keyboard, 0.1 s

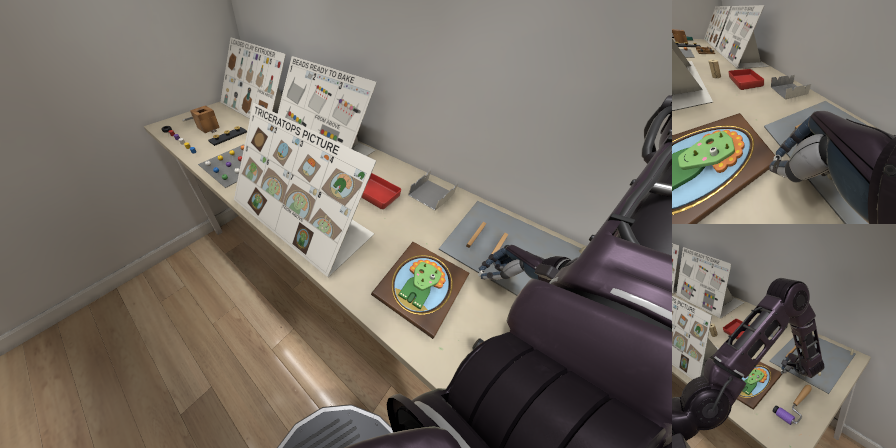R 329 484 302, -52 85 9, 18 0 98, 1, tips 13 29 105, 13 48 106, 5 37 59, -8 35 52, -18 33 47. Base. Camera 552, 0 74 68, 100 0 0

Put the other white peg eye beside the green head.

> a22 r1 w5 q3 x1
